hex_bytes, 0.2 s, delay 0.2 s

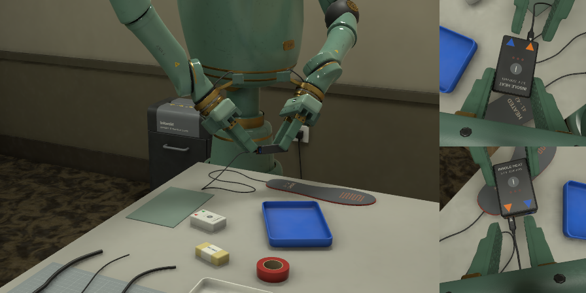R 66 438 1332, 66 75 -9, 29 -36 -89, 27. L 140 437 1344, -50 74 -45, -29 35 89, 41. Camera 541, 0 31 95, 100 0 0

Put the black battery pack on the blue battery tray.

8038008037ED809816623800800800800800800B6B
